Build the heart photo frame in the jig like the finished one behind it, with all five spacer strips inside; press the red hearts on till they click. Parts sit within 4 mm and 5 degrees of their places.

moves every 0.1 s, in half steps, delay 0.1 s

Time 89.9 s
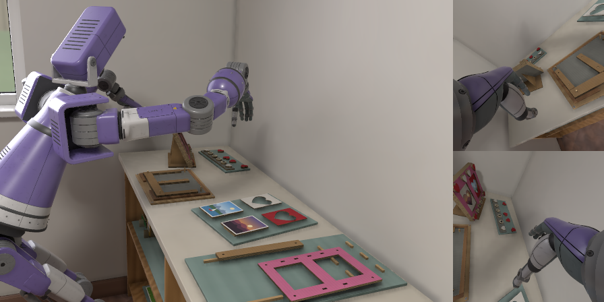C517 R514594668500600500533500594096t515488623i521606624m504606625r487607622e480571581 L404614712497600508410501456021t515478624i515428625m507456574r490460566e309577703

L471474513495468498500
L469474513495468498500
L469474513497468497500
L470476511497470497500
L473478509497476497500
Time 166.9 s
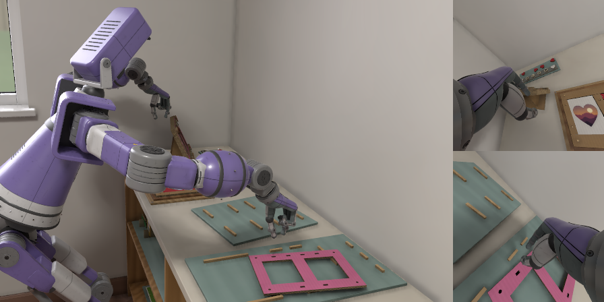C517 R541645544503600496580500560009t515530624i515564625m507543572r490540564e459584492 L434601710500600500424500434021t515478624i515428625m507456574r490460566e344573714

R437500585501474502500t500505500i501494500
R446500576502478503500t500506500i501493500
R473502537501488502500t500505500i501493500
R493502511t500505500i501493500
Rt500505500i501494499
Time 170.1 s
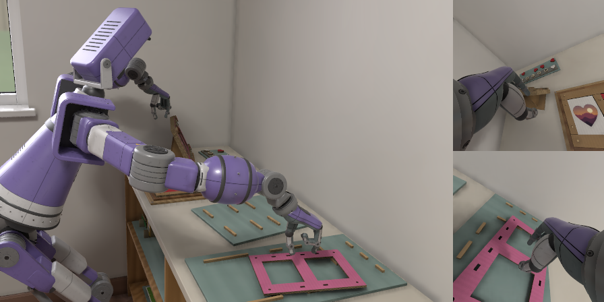C517 R557645517503600498599497517028t515517625i515577626m507543574r490540566e461584493 L434601710500600500424500434021t515478624i515428625m507456574r490460566e344573714

R502500499
hold
hold
R500500500
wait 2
R500520500
R503540500
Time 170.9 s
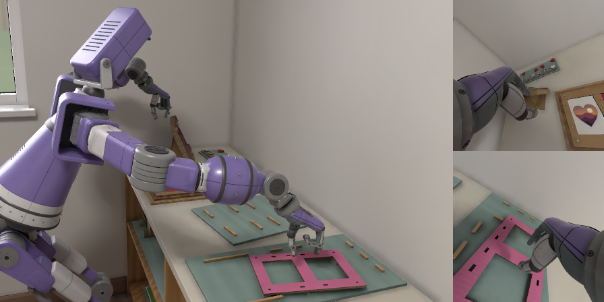C517 R557645516503600498599497516028t515517625i515577626m507543574r490540566e461584494 L434601710500600500424500434021t515478624i515428625m507456574r490460566e344574714

R503548500499500498500
R500544500
R500534500
R500528500
R500514500
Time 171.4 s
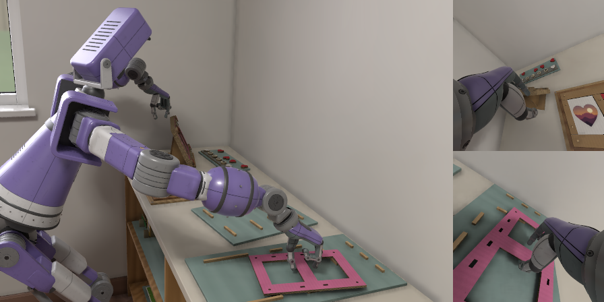C517 R557656516503600497599497516028t515517625i515577626m507543574r490540566e462588496 L434601710500600500424500434021t515478624i515428625m507456574r490460566e344574714

hold
hold
R500500500t500503500i500497500
Rt500505500i500494500
Rt500505500
Rt500505500i500494500
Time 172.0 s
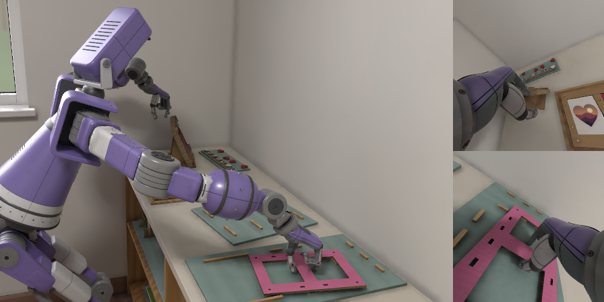C517 R558658516504600497599497516024t515520625i515574626m507543574r490540566e463589496 L434601710500600500424500434021t515478624i515428625m507456574r490460566e344574714

Rt500505500i500494500
Rt500505500i500494500
Rt500504499i500496499m500500499r500500499
Ri500495498m500500497r500500497
hold
Rm500500497r500500497
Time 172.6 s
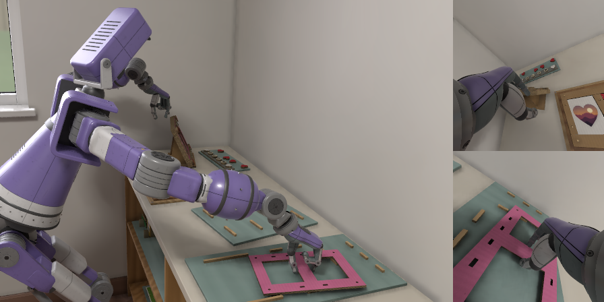C517 R558658516504600497599497516018t515523625i515569626m507543573r490540565e463589496 L434601710500600500424500434021t515478624i515428625m507456574r490460566e344574714

Rt500505499i500497499m500500497r500501498
hold
hold
R500478500
R498456504500498500500
R486446521500492500500
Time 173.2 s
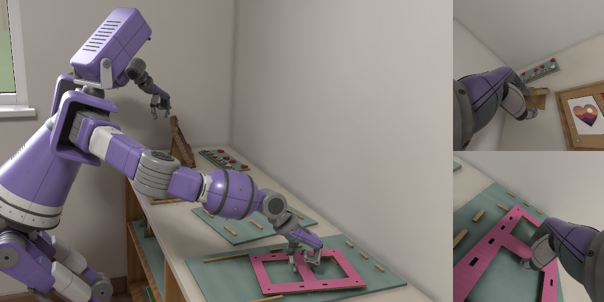C517 R558656516504600497599497516018t515524624i515569625m507543569r490541562e462588496 L434601710500600500424500434021t515478624i515428625m507456574r490460566e344574714

R471448544501484502500
R454462564501480502500
R444482580500476500500
R440496586500474500500
R440498586501474502500
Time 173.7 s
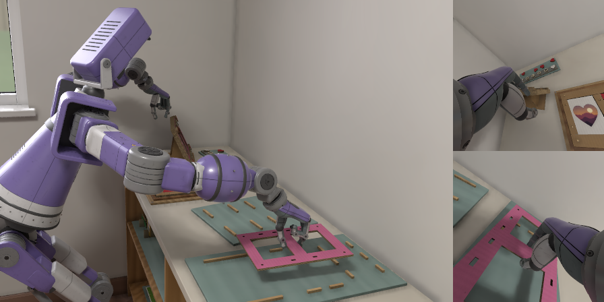C517 R548645530504600498595497531018t515524624i515569625m507543569r490541562e457584491 L434601710500600500425500434021t515478624i515428625m507456574r490460566e344574714

R437500588501474502500e498492497
R437500588501472502500
R437500588501470502500
R439502587500470503500
R438500590500470503500
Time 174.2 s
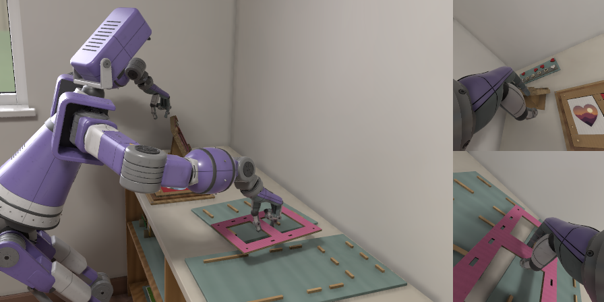C517 R532645553504600499584497554018t515524624i515569625m507543569r490541562e456584490 L434601710500600500424500434021t515478624i515428625m507456574r490460566e344573714

R440500588501470502500
R439500587501470502500
R440500586501470502500e527502525
R439500587501468502500
R440500588501468502500
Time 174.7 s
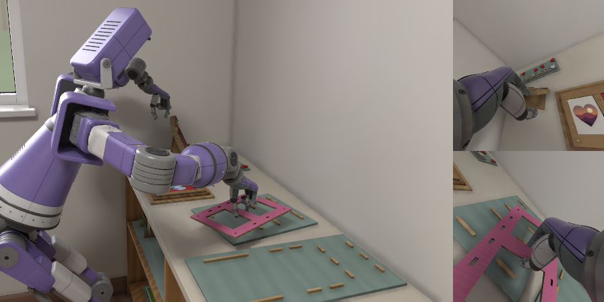C517 R515645578503600500566498575018t515524624i515569625m507543569r490541562e462585495 L434601710500600500425500434021t515478624i515428625m507456574r490460566e344574714

R440500588500468503500
R439500587498468501500
R440500586500470500500
R440500586501470502500t499504499i501495499m500500499r500500499e537506557
R437500588501468502500e539506569
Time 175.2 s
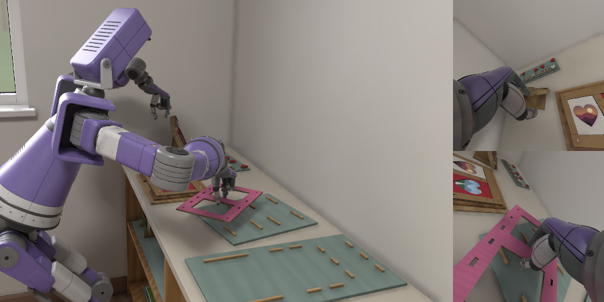C517 R499645602502600500541499591018t515524624i515569625m507543569r490541562e472589507 L434601710500600500425500434021t515478624i515428625m507456574r490460566e345574714

R439498587500470500500e537506573
R437500588500470500500e535508580
R440500588501470502500
R440500588501470502500
R439500587500470500500
